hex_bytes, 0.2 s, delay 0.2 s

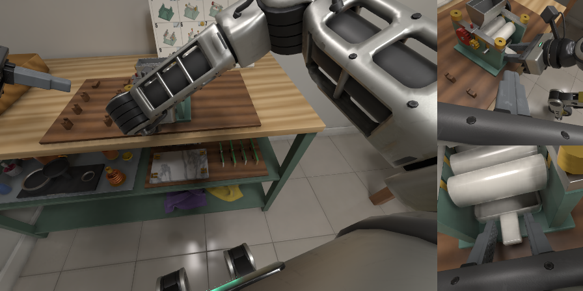R -171 324 393, -9 64 77, 99 0 12, 38. L -313 182 312, 70 57 43, 53 0 -85, 0. Base. Head -19 50. Camera 1166, 0 77 64, 100 0 0

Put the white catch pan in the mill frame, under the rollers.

8AF86F6D9800800800A68800800800800800800FFF800800800800800
